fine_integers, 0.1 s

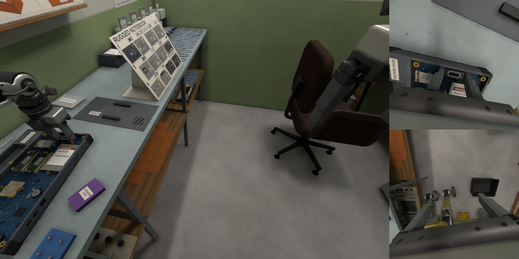R 305 -265 1140, 0 0 -100, 0 -100 0, 110. L 501 443 885, 0 0 -100, -12 -99 0, 45. Base. Camera 120 -2 1312, 69 -2 -72, -3 -100 0
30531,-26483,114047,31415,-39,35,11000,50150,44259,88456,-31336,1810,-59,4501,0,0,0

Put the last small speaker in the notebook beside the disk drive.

30574,-26458,114037,31414,-39,23,11000,50199,44254,88146,-31310,1797,-61,3500,6,3,2
